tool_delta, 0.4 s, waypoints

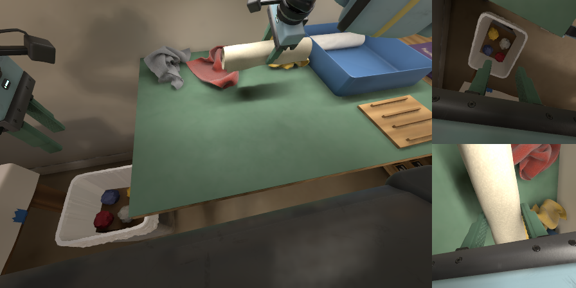R 150 251 478, -8 89 45, -18 -45 87, 53. L -302 246 172, -1 100 -1, 37 0 -93, 40. Base. Head -12 58. Camera 394, 0 85 53, 100 0 0

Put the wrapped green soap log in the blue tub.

R500500499500500500496 L500500500 B501487500 E500500
